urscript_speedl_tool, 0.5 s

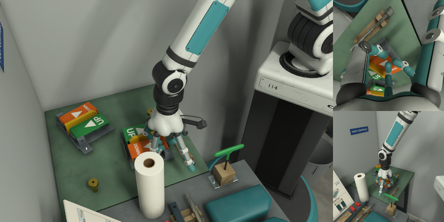R -7 687 576, -5 100 -3, -93 -6 -36, 18, tips 0 -17 133, 111 -36 131, 10 14 133, -10 14 133, -112 -37 129. Base. Camera 754, 0 69 73, 100 0 0

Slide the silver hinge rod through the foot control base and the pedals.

speedl(in_tool([0.018, -0.125, 0.033, -0.04, 0.00, 0.23]), a=5)
rq_move(225)
set_thumb([0.000, 0.000, 0.000])
set_index([0.000, 0.000, 0.000])
set_middle([0.000, 0.000, 0.000])
set_ring([0.000, 0.000, 0.000])
set_little([0.000, 0.000, 0.000])
set_base([0.000, 0.000, 0.000])
